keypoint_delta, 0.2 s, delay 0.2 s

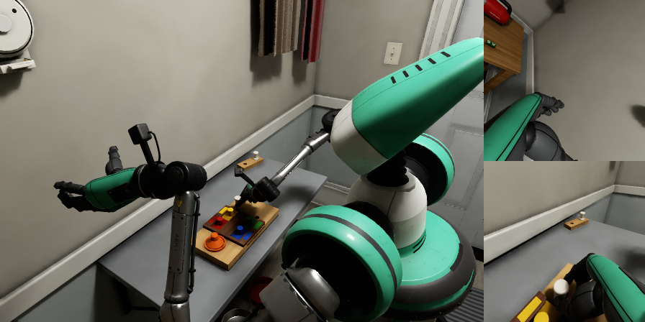R -20 707 927, -55 82 15, 26 0 97, 4, tips 15 34 124, 16 62 125, 7 45 62, -10 42 56, -22 42 51. L -302 315 523, -66 4 75, 70 -35 63, 96, tips 15 12 123, 21 -106 124, 4 -106 125, -13 -107 122, -28 -104 102. Base. Camera 771, -1 50 87, 100 1 0

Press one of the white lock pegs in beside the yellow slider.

R500506500501500504499500496t501511497i501490497m500500500r500500501l501500500 L500500500 B500500500
